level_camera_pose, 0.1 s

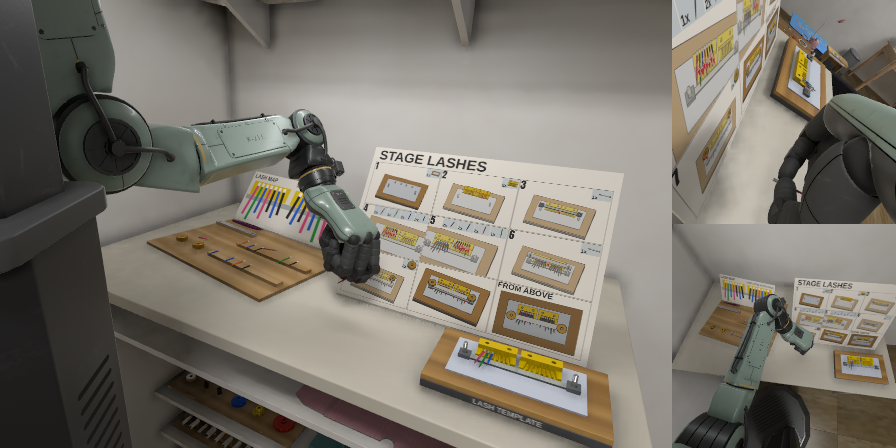R 26 321 651, -9 100 -5, 75 3 -66, 0, tips 22 48 129, 25 64 131, 8 53 80, -13 50 71. Base. Camera 384, 1 32 95, 100 -3 0
R506580413491600495575503434000t500500500i500500500m500500500r500500500 B500500500

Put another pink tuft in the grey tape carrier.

R518580403491599493577502436000t501503499i501497498m500499501
